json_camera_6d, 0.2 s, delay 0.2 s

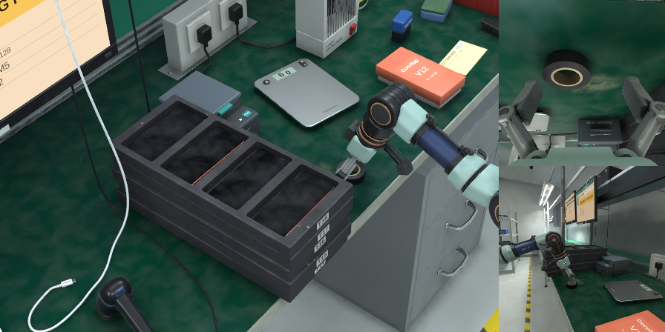R 212 9 1773, -26 53 81, -58 58 -57, 96. Base. Camera 1277, -5 -72 -69
{"arm": {"position": [0.212, 0.009, 1.773], "rotation": [0.773, 0.615, -0.158, -0.579, 0.581, -0.571], "gripper": 0.096}, "base": [0.000, 0.000, 0.000]}

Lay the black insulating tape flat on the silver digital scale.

{"arm": {"position": [0.217, 0.007, 1.798], "rotation": [0.773, 0.614, -0.157, -0.580, 0.585, -0.567], "gripper": 0.085}, "base": [0.000, 0.000, 0.000]}
